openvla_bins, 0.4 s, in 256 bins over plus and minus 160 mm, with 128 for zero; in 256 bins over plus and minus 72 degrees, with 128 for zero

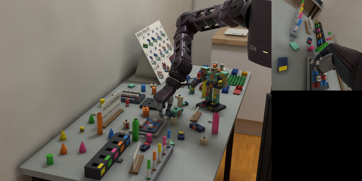R 111 95 1636, -2 93 37, -79 21 -58, 5, tips 14 27 104, 13 50 105, 6 38 53, -8 35 47, -18 35 43. Base. Camera 1519, 1 -94 -35

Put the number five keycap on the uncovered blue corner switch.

101 124 167 125 180 147 0 128 128 128 128 128 128 128 128 128 128 128 128 128 128 128 128 128 128
